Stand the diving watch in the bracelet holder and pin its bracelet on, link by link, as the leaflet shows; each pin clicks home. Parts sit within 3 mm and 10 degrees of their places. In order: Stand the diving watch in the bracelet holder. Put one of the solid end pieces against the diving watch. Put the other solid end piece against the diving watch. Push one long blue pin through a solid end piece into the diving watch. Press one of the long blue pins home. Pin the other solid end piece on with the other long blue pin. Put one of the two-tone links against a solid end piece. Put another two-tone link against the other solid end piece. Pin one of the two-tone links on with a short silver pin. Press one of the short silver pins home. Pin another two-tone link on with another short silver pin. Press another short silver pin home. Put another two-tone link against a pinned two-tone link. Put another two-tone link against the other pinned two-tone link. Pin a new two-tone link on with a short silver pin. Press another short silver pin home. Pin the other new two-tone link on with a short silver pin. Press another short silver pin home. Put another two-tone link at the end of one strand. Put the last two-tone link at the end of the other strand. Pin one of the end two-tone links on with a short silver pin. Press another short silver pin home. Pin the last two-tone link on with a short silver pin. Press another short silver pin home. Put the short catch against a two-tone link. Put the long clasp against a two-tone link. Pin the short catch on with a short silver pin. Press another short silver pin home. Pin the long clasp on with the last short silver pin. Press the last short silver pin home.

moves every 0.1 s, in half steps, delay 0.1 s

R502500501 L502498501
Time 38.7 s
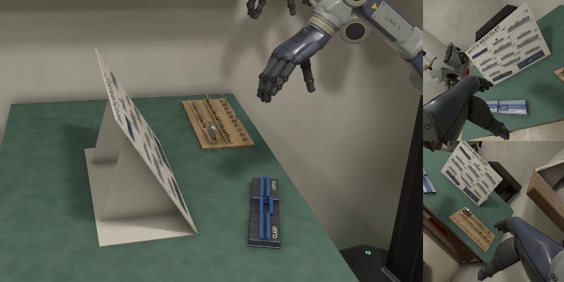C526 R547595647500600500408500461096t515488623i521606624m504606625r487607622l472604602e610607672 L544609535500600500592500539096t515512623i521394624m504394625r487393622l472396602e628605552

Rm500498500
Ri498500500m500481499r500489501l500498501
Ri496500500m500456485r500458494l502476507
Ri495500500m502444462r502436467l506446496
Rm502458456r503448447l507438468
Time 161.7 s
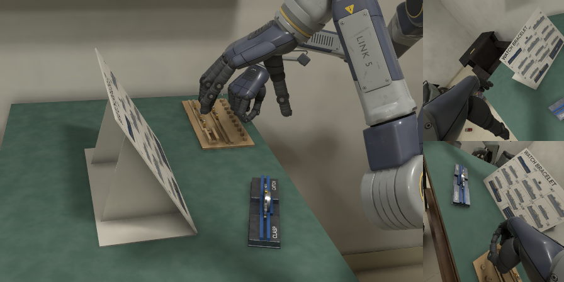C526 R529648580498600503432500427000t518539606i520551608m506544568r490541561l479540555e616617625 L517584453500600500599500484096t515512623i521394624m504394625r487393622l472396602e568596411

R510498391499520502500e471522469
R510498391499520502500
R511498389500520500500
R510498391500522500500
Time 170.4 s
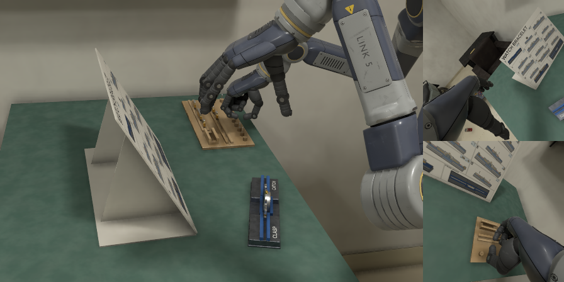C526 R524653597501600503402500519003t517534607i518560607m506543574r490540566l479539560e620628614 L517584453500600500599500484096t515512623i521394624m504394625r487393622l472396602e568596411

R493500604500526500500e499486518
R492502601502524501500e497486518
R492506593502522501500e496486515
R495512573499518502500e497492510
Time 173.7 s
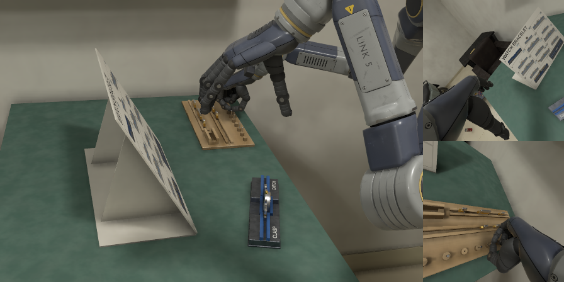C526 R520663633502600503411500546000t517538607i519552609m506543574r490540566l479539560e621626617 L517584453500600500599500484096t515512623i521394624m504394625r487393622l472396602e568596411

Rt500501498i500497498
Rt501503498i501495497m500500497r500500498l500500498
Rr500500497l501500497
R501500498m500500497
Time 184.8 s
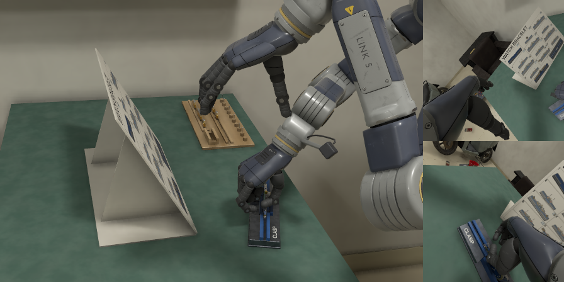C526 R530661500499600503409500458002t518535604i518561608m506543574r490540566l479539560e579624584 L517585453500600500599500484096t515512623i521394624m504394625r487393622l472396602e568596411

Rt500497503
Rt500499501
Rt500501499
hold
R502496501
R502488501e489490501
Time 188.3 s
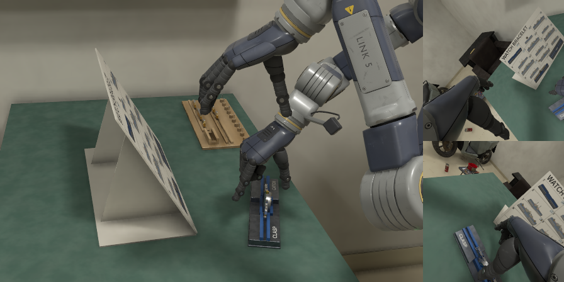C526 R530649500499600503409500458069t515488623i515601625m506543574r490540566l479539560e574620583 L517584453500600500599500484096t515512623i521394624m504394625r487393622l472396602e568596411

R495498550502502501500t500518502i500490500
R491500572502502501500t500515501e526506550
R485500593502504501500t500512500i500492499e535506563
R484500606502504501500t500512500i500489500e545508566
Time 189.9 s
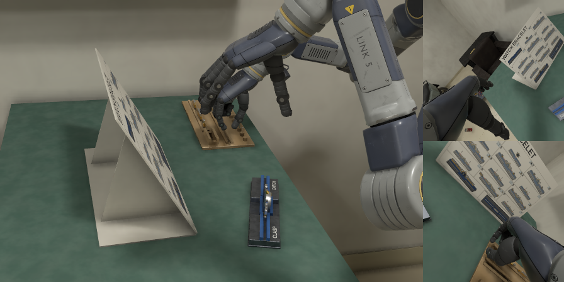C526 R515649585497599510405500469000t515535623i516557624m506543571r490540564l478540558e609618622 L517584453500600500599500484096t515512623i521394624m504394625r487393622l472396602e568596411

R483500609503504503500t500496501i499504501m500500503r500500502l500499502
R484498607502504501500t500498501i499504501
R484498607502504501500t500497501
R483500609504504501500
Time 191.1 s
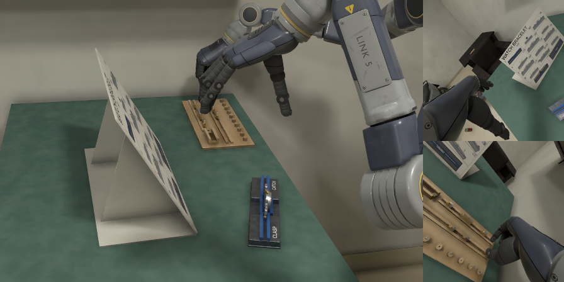C526 R503650653496599516403500477007t515531624i516562625m506543575r490540566l478539560e604604632 L517584453500600500599500484096t515512623i521394624m504394625r487393622l472396602e568596411

R497518526502502501500
R500518508
R502512499
hold
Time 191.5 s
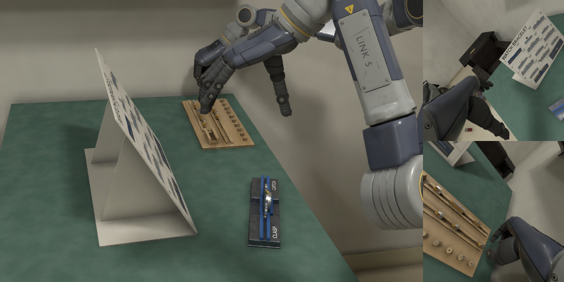C526 R502655660497599517402500478007t515531624i516562625m506543575r490540566l478539560e600603631 L517584453500600500599500484096t515512623i521394624m504394625r487393622l472396602e568596411

hold
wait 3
R501498496
hold
hold
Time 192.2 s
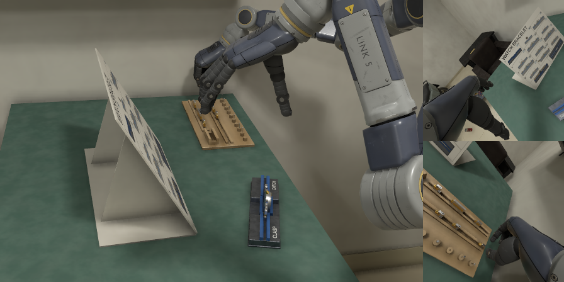C526 R502655660497598517402500478007t515531624i516562625m506543575r490540566l478539560e600603631 L517584453500600500599500484096t515512623i521394624m504394625r487393622l472396602e568596411

hold
R502506499
R502514499
R502522499
R504524499
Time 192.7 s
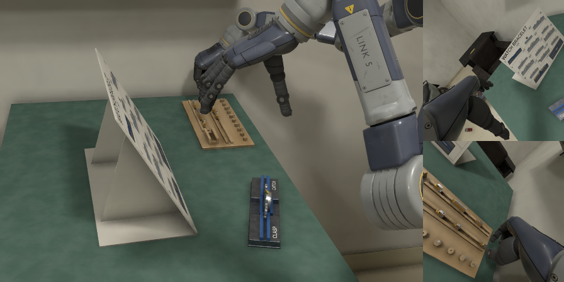C526 R502656660497598517402500478007t515531624i516562625m506543575r490540566l478539560e600604630 L517584453500600500599500484096t515512623i521394624m504394625r487393622l472396602e568596411

R502522499
R502516499499500502500
R502508499
hold
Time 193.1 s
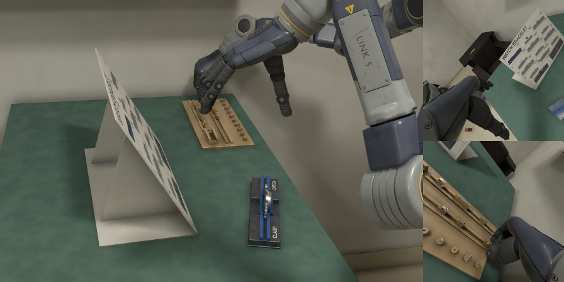C526 R502662660496599517402500478007t515531624i516562625m506543575r490540566l478539560e600606629 L517584453500600500599500484096t515512623i521394624m504394625r487393622l472396602e568596411

hold
Rt500505500i500497500
Ri500496500
Rt500505500
Rt500505500i501496500
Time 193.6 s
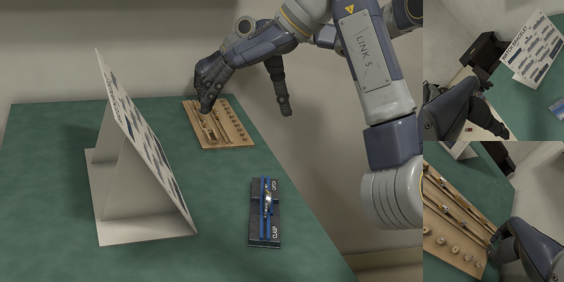C526 R502662660496598517402500478001t515535624i516559625m506543574r490540566l478539560e600606629 L517584453500600500599500484096t515512623i521394624m504394625r487393622l472396602e568596411

Rt500505500i501496500
Rt500505500i500496500
hold
Rt500504498i500496498m500500499r500500499l501501499
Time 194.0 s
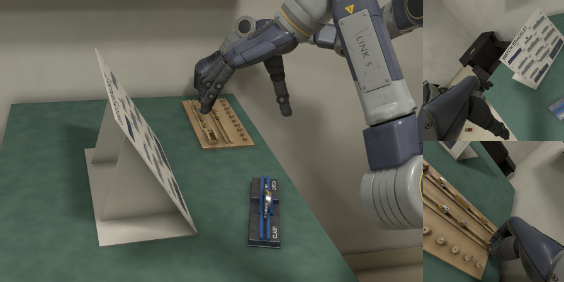C526 R502662660496598517402500478000t515539625i516556626m506543574r490540566l478539560e600606629 L517584453500600500599500484096t515512623i521394624m504394625r487393622l472396602e568596411

Rt501505498i501495498m500500497r500500497l501500497
Rt501507498i501493498
Rm500500497r500500497l500500497
Rm500500497r500500497l500500497
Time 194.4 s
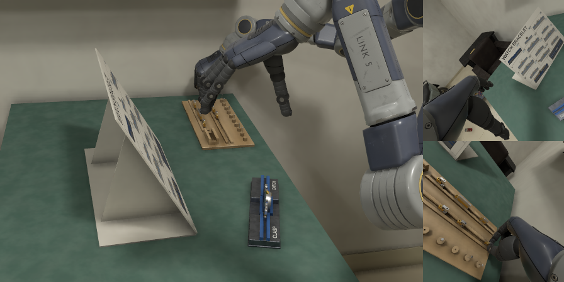C526 R502662660496598517402500478000t515539624i516556625m506544572r490540564l479539557e600606629 L517584453500600500599500484096t515512623i521394624m504394625r487393622l472396602e568596411

Rm500500497r500500497
R502496499
R502488499m500500497r500501498l500501499
R503474497
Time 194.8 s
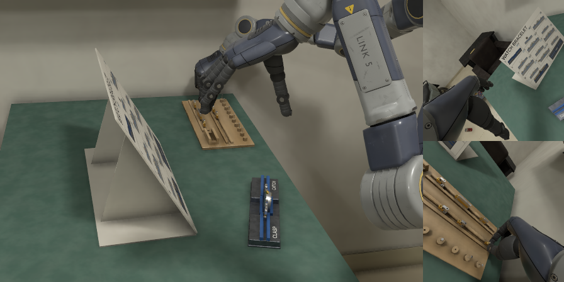C526 R502661660496599517402500478000t515539625i516555626m506544569r490540560l479539555e600606629 L517584453500600500599500484096t515512623i521394624m504394625r487393622l472396602e568596411

R505454491
R508440479e516482519
R513442450500504500500
R521456423500506500500
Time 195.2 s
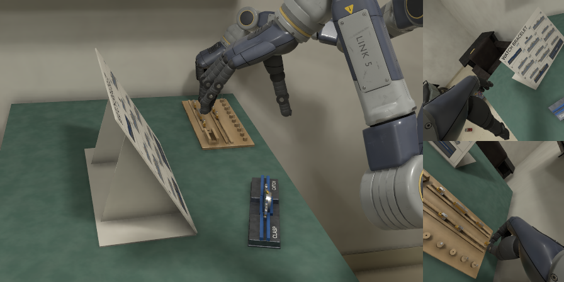C526 R503653657496598517402500478000t515539625i516555626m506544567r490541559l478540554e603604631 L517584453500600500599500484096t515512623i521394624m504394625r487393622l472396602e568596411

R526476403498506499500
R528490396498506499500
R529498392500508500500e526528488
R529498392500508500500e518524486
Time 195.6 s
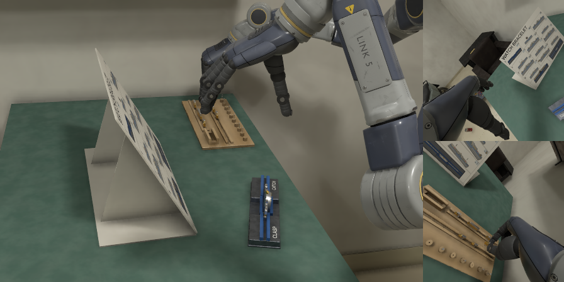C526 R509647635496598517401499484000t515539625i516555626m506544567r490541559l478540554e613610630 L517584453500600500599500484096t515512623i521394624m504394625r487393622l472396602e568596411

R529498392499506498500e509526482
R528500394499506498500e501528480
R529500392500508500500e495528478
R529500392500508500500e490526475
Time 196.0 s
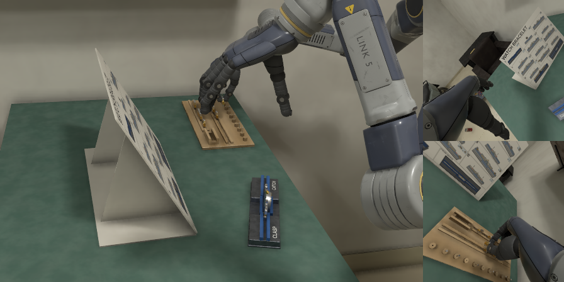C526 R515647612498598517401500489000t515539625i516555626m506544567r490541559l478540554e614616626 L517584453500600500599500484096t515512623i521394624m504394625r487393622l472396602e568596411

R528498394500506500500e482524473
R528498394500506500500e475522471
R528500394498508499500e469520469
R528500394499508498500e461518467
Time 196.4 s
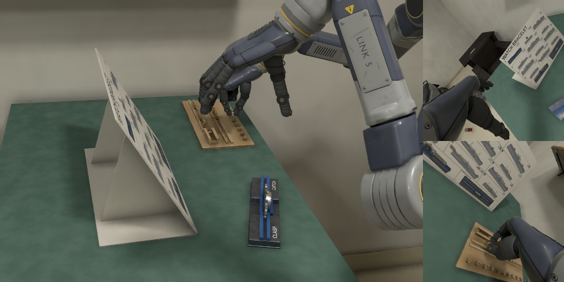C526 R521646588498598518400499495000t515539625i516555626m506544567r490541559l478540554e610621620 L517584453500600500599500484096t515512623i521394624m504394625r487393622l472396602e568596411

R528500394501506498500e454516463
R529500392500506500500e449514459
R530500394500508500500e444512454
R530500394500508500500e440508447
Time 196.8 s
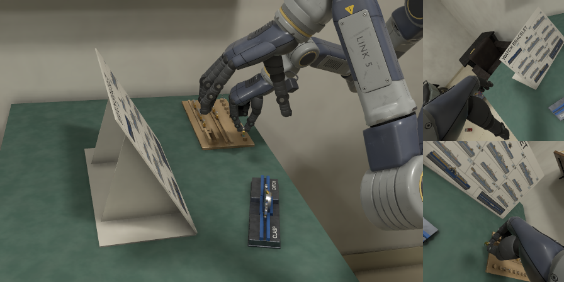C526 R526647568500598517400500499000t515539625i516555626m506544567r490541559l478540554e603624613 L517585453500600500599500484096t515512623i521394624m504394625r487393622l472396602e568596411

R528498394500506500500e437504440
R528500396500506500500e439502434
R528506402500508500500e446500432
R526514412500506500500e457500435
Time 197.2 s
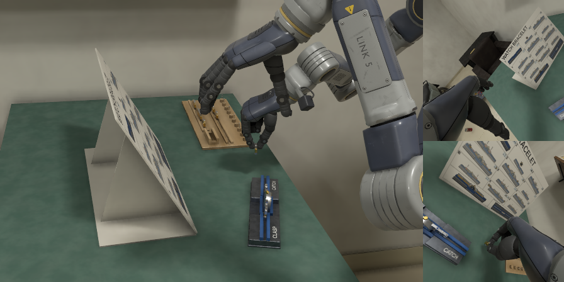C526 R532647545500598518400500505000t515539625i516555626m506544567r490541559l478540554e589625600 L517584453500600500599500484096t515512623i521394624m504394625r487393622l472396602e568596411

R519526437
R512536464498502499500
R506534485
R503526497
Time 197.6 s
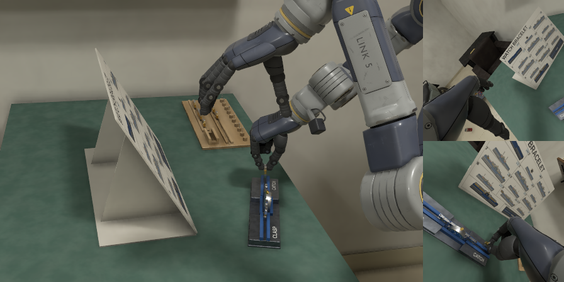C526 R536653529502598517400500509000t515539625i516555626m506544567r490541559l478540554e585627590 L517585453500600500599500484096t515512623i521394624m504394625r487393622l472396602e568596411

R504514501
hold
hold
hold
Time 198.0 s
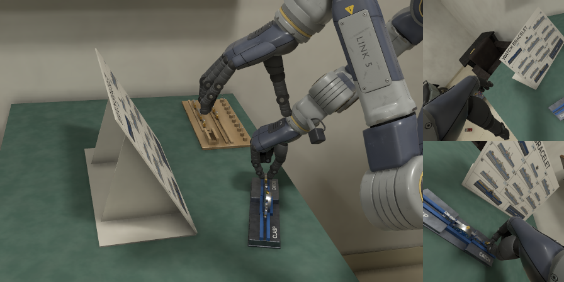C526 R536656529502599517400500509000t515539625i516555626m506544567r490541559l478540554e586628590 L517584453500600500599500484096t515512623i521394624m504394625r487393622l472396602e568596411

hold
hold
R501500504
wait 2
R501498502
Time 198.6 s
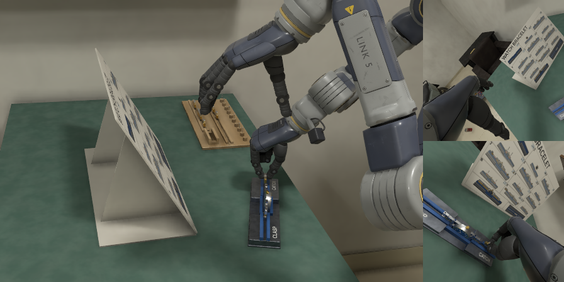C526 R536656530501599517400500509000t515539625i516555626m506544567r490541559l478540554e586628590 L517585453500600500599500484096t515512623i521394624m504394625r487393622l472396602e568596411

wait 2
R502500501499502502500
R504502499498504506500
R504504499497504505500
R504504499496504507500
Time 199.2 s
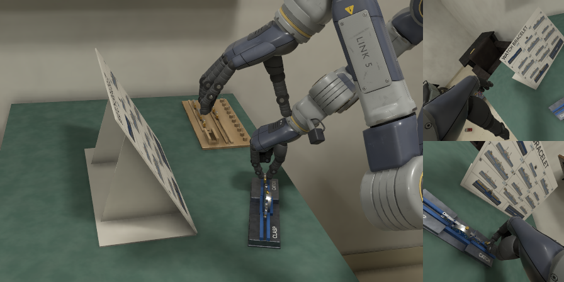C526 R536656529499599516401498511000t515539625i516555626m506544567r490541559l478540554e588629590 L517585453500600500599500484096t515512623i521394624m504394625r487393622l472396602e568596411

R504504499496506507500t500506498
R504506499497506505500
R502512499
R502516501499500502500i501494498
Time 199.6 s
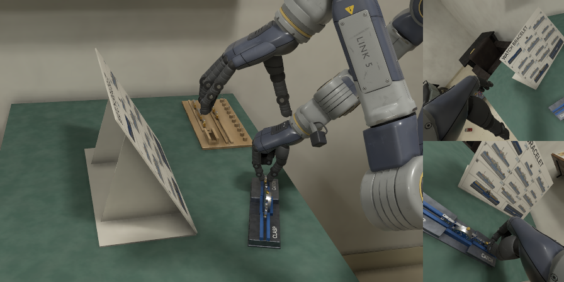C526 R536657529496599514401494514000t515539625i516555626m506544567r490541559l478540554e589630590 L517584453500600500599500484096t515512623i521394624m504394625r487393622l472396602e568596411

R502512499
R502506494
R502502492
R502500492e488494497
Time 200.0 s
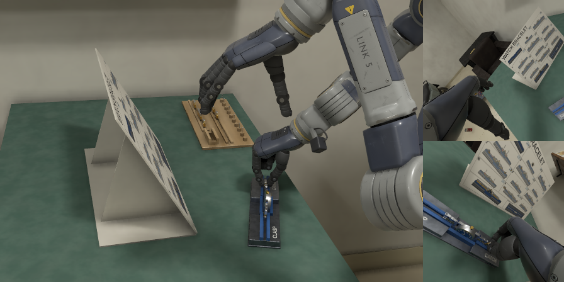C526 R536660528495599514401493514000t514539625i516555626m506544567r490541559l478540554e590630589 L517584453500600500599500484096t515512623i521394624m504394625r487393622l472396602e568596411

hold
Rt501505499i500496499
R502500501t500502500i500499500
Rt500499500i500501500
Rt500498500i500502500
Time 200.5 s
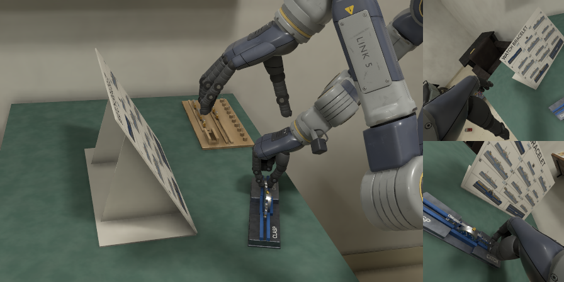C526 R536660527495599514401493514000t514539625i516556626m506544567r490541559l478540554e589630589 L517585453500600500599500484096t515512623i521394624m504394625r487393622l472396602e568596411

Rt501496500i500503500
Rt500496500i499504500
Rt501493500i499505500m500500502r500500502l500500502
Rt500495500m500498504r500500503
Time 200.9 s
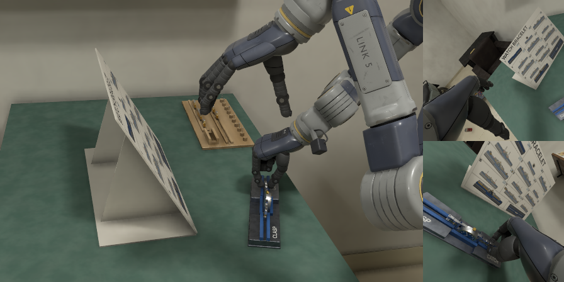C526 R536660527496599514401494514000t514536625i516558626m506544567r490541559l478540554e589630589 L517585453500600500599500484096t515512623i521394624m504394625r487393622l472396602e568596411

Rt501497500m500498504r500500504
Rm500499503r499501503l500500502
Rm500500502r500500502
Rr500500502l500500502
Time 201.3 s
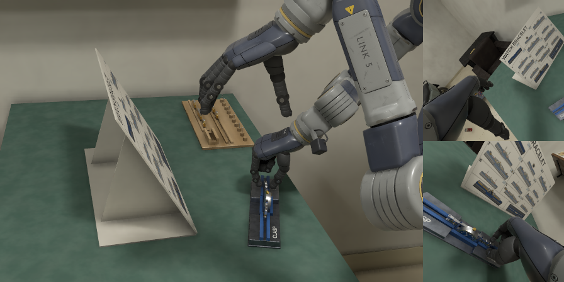C526 R536660527496599514401494514005t515531625i515562626m506542571r490541563l478540557e589630589 L517584453500600500599500484096t515512623i521394624m504394625r487393622l472396602e568596411

Rm500501502
Rl500500501
Rr500499501l501500501
Rm500501501
hold
Rl500499501
hold
R501496502
R501488502
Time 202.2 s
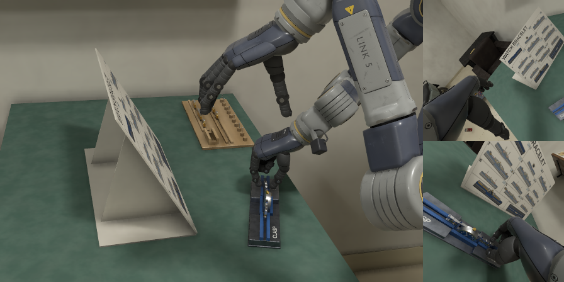C526 R536660527496599514401494514007t515531625i515562626m507544574r490540566l479539560e589630589 L517584453500600500599500484096t515512623i521394624m504394625r487393622l472396602e568596411

R501476504
R496462515500498500500
R489454532502496499500
R478462560505494497500
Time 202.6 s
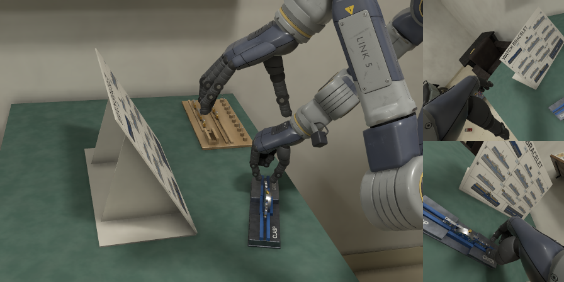C526 R535655528495599514401494514007t515531625i515562626m507544574r490540566l479539560e588629589 L517585453500600500599500484096t515512623i521394624m504394625r487393622l472396602e568596411

R467476586507490498500e513484559
R461488599509488498500e525484569
R460496603509488498500e532484566
R460500603509488498500e534482561
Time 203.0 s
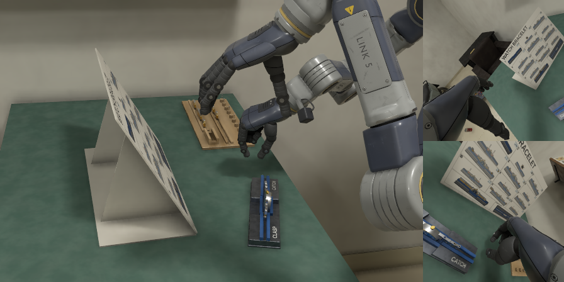C526 R528649545496598518400495507007t515531625i515562626m507544574r490540566l479539560e590626601 L517585453500600500599500484096t515512623i521394624m504394625r487393622l472396602e568596411

R460500603509488498500e531480556
R461498601509488498500e530478551
R461498601509488498500e526476548
R460498603509488498500e524474544
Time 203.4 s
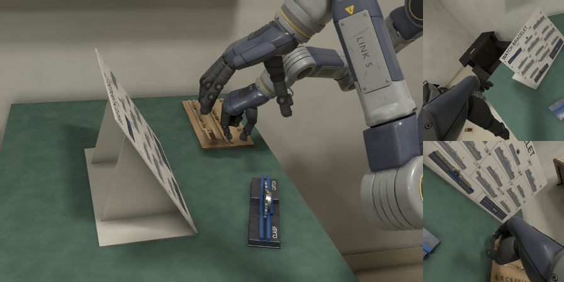C526 R519649567496597524400497497007t515531625i515562626m507544574r490540566l479539560e597621613 L517584453500600500599500484096t515512623i521394624m504394625r487393622l472396602e568596411

R460500603509488498500e520472541
R460500603508488500500e515470537
R461500601508488500500e512470534
R462500597508488500500e507470529
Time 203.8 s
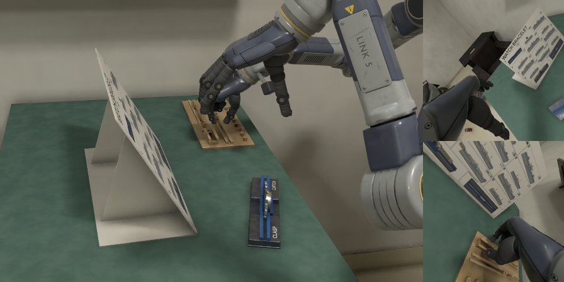C526 R510650590495595530401499487007t515531625i515562626m507544574r490540566l479539560e602615622 L517584453500600500599500484096t515512623i521394624m504394625r487393622l472396602e568596411

R465502592508490500500e505472522
R472508573506492502500e502482515
R482516553506494502500e502490509
R491520527
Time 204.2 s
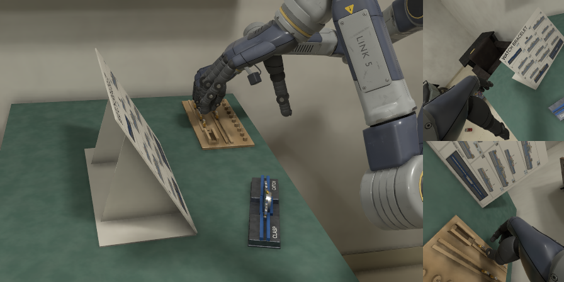C526 R501651611493593536402500479007t515531625i515562626m507544574r490540566l479539560e603609628 L517585453500600500599500484096t515512623i521394624m504394625r487393622l472396602e568596411

R498518508
R502512499
hold
hold
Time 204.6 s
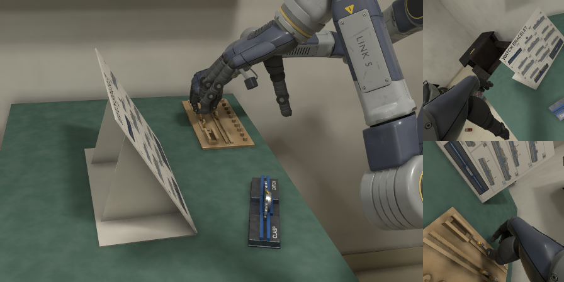C526 R500654613492593537402500478007t515531625i515562626m507544574r490540566l479539560e603610627 L517584453500600500599500484096t515512623i521394624m504394625r487393622l472396602e568596411

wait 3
R502500499
hold
R502498499
hold
hold
R502506501
R502516501
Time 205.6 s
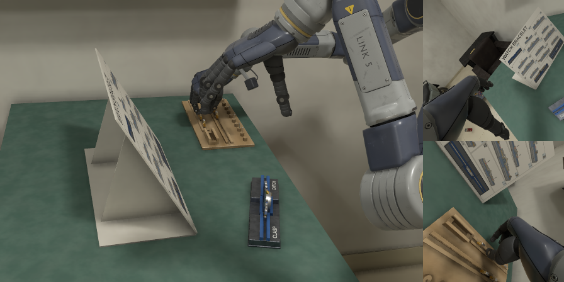C526 R501655613492593537402500478007t515531625i515562626m507544574r490540566l479539560e603610627 L517584453500600500599500484096t515512623i521394624m504394625r487393622l472396602e568596411

R502524501500498500500
R502526501
R502522501
R502516499
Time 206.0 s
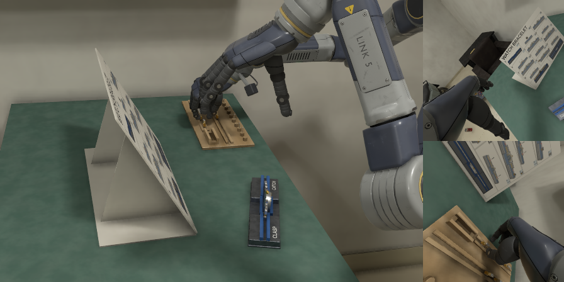C526 R500659613492593537403500478007t515531625i515562626m507544574r490540566l479539560e604612626 L517584453500600500599500484096t515512623i521394624m504394625r487393622l472396602e568596411

R501508498
hold
hold
Rt500506500i501494500
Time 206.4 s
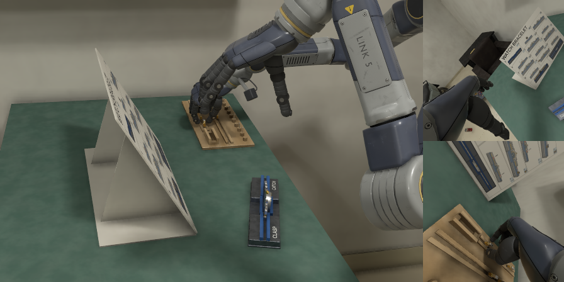C526 R500662613492593537403500478007t515531625i515562626m507544574r490540566l479539560e604613625 L517584453500600500599500484096t515512623i521394624m504394625r487393622l472396602e568596411

Rt500507500
Rt500507499i501493499
Rt500507499i501493499
Rt500506500
